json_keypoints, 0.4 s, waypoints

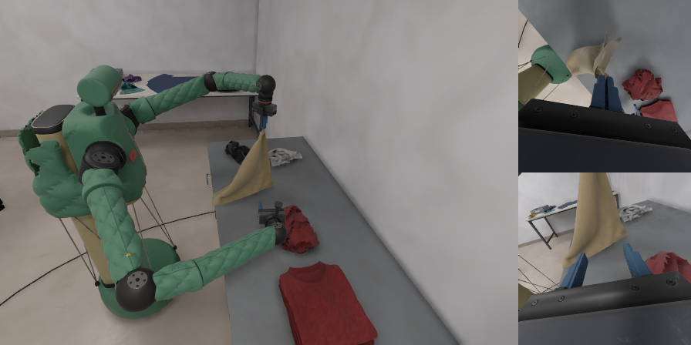R 762 -357 999, 9 98 -16, 100 -10 -1, 61. L 799 -36 1234, 0 0 -100, 72 -69 0, 2. Base. Camera 492 -1208 1814, 20 79 -58, 98 -21 5
{"right": {"points": [750.9, -474.9, 1018.8, 721.8, -353.2, 999.5, 802.3, -360.9, 999.1]}, "left": {"points": [798.4, -36.3, 1354.1, 806.4, -43.6, 1234.1, 790.6, -28.6, 1234.1]}, "base": [0.0, 0.0, 0.000]}

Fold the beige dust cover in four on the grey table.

{"right": {"points": [752.4, -474.7, 1015.3, 723.1, -352.9, 996.8, 803.7, -360.5, 996.2]}, "left": {"points": [800.0, -36.0, 1361.6, 807.7, -42.1, 1241.6, 792.5, -29.1, 1241.6]}}
